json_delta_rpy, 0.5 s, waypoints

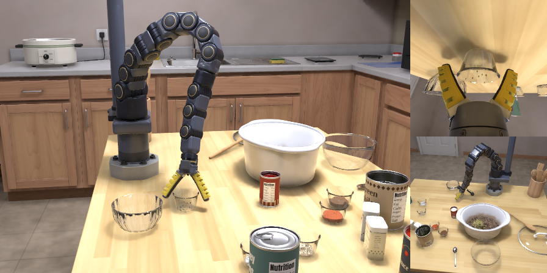R 140 -310 783, -14 -40 -91, 94 -35 1, 78. Camera 42 -1417 1256, 13 96 -27, 99 -14 0

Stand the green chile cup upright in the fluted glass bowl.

{"arm": {"position": {"x": 0.3, "y": 2.3, "z": 9.0}, "rotation": {"roll": 1.1, "pitch": -0.3, "yaw": 0.0}, "grip": 0.87}}
